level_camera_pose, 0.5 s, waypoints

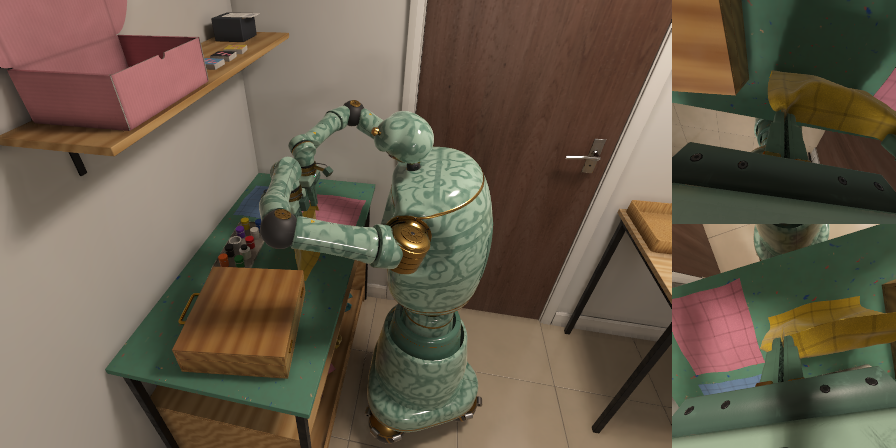R -96 769 1159, 13 99 -2, -24 1 -97, 3. L -133 770 1007, 14 99 -3, 24 -1 97, 3. Base. Camera 1750, -1 60 80, 100 2 0
R476692540513599498476501403003 L467693502514599497524499597003 B500500500

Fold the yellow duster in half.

R466703543510599499476501403005 L457703505511599498524499597000
